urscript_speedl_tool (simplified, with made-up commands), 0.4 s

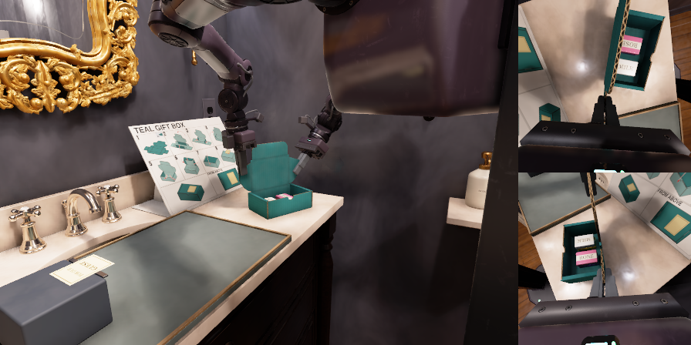R 116 245 1000, -59 74 -31, -46 0 89, 2. L -55 215 891, 8 99 6, 60 0 -80, 2. Base. Camera 344, -1 24 97, 100 3 0

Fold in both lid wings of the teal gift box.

right: speedl(in_tool([0.005, -0.043, 0.006, -0.93, 0.03, 0.95]), a=5)
right: rq_move(254)
left: speedl(in_tool([0.012, 0.041, 0.002, 0.21, 0.01, -1.31]), a=5)
left: rq_move(255)
set_base([0.000, 0.000, 0.000])
